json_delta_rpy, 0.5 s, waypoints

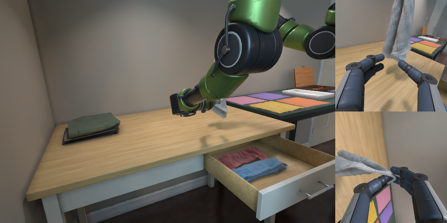R 632 -102 1218, 84 14 -53, 53 0 85, 0, tips 0 -5 142, 12 7 144, -12 7 144. L 532 34 995, 74 -66 -14, -67 -75 0, 30, tips 0 24 145, 12 -23 147, -12 -23 147. Base. Camera -201 533 1184, 90 -36 -26, -38 -92 -5

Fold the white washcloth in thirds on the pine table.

{"right": {"position": {"x": 0.0, "y": 0.0, "z": 0.1}, "thumb": {"thumb_x": 0.0, "thumb_y": 17.9, "thumb_z": -10.4}, "index": {"index_x": 0.0, "index_y": -14.8, "index_z": -7.0}, "middle": {"middle_x": 0.0, "middle_y": -15.5, "middle_z": -7.6}}, "left": {"thumb": {"thumb_x": 0.0, "thumb_y": 0.4, "thumb_z": 0.0}, "index": {"index_x": 0.0, "index_y": 0.1, "index_z": 0.0}, "middle": {"middle_x": 0.0, "middle_y": -0.1, "middle_z": -0.1}}}
